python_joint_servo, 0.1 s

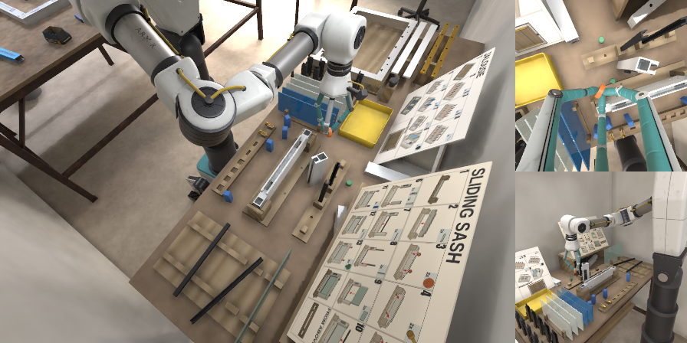R joints 64 20 -86 104 59 -96 -136, 522 8 966, 9 -10 -99, -78 -63 -1, 6, tips 0 -12 199, 6 5 198, -5 5 198. Torso joints 529. Base. Camera 626 -524 1590, -31 40 -86, 86 51 -7
arm.servo_j([1.111, 0.351, -1.497, 1.821, 1.027, -1.677, -2.381])
arm.gripper.move(0.006)
arm.move_thumb(0.000, -0.012, 0.199)
arm.move_index(0.006, 0.005, 0.198)
arm.move_middle(-0.005, 0.005, 0.198)
torso.move(0.529)
base.move(0.000, 0.000, 0.000)

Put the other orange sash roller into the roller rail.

arm.servo_j([1.051, 0.509, -1.428, 1.963, 1.046, -1.704, -2.223])
arm.gripper.move(0.000)
arm.move_thumb(0.000, -0.005, 0.196)
arm.move_index(0.001, 0.000, 0.196)
arm.move_middle(0.000, -0.001, 0.196)
